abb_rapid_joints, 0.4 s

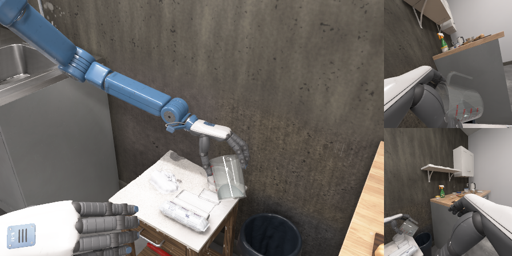R joints 54 44 -76 107 -117 14 -138, 690 48 442, -6 74 -67, 84 39 36, 136, tips 21 -15 175, 30 148 177, 6 149 178, -18 150 173, -40 147 146. L joints -11 41 6 85 38 -15 24, 677 639 179, 48 -13 -86, -82 -40 -40, 108, tips 21 -1 177, 30 -129 178, 5 -131 178, -18 -127 173, -38 -127 155. Torso joints 492. Camera 1111 -244 962, -47 70 -53, 83 56 1
T_ROB_R: MoveAbsJ [54.0,43.9,-76.1,106.6,-116.8,14.0,-138.0], vmax, fine, tool0;
T_ROB_R: g_MoveTo 136.3;
T_ROB_R: Set_thumb [21.2,-15.5,175.3];
T_ROB_R: Set_index [29.9,148.5,177.0];
T_ROB_R: Set_middle [5.6,149.2,177.9];
T_ROB_R: Set_ring [-17.8,149.7,172.7];
T_ROB_R: Set_little [-39.9,147.0,145.9];
T_ROB_L: MoveAbsJ [-11.5,40.5,5.7,85.1,38.1,-15.1,23.7], vmax, fine, tool0;
T_ROB_L: g_MoveTo 107.5;
T_ROB_L: Set_thumb [20.9,-1.2,176.8];
T_ROB_L: Set_index [30.0,-128.8,177.9];
T_ROB_L: Set_middle [5.3,-131.3,177.9];
T_ROB_L: Set_ring [-17.9,-126.6,172.7];
T_ROB_L: Set_little [-38.2,-126.8,155.0];
Set_torso [492.4];

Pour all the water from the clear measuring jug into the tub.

T_ROB_R: MoveAbsJ [54.0,43.9,-76.3,106.5,-116.7,13.8,-138.2], vmax, fine, tool0;
T_ROB_L: MoveAbsJ [-10.7,51.8,-13.3,74.7,53.6,14.2,34.7], vmax, fine, tool0;
T_ROB_L: g_MoveTo 92.8;
T_ROB_L: Set_thumb [21.5,-24.6,177.8];
T_ROB_L: Set_index [29.8,-115.8,178.2];
T_ROB_L: Set_middle [5.4,-125.0,177.8];
T_ROB_L: Set_ring [-17.8,-123.2,172.7];
T_ROB_L: Set_little [-38.6,-128.7,154.7];
Set_torso [493.4];
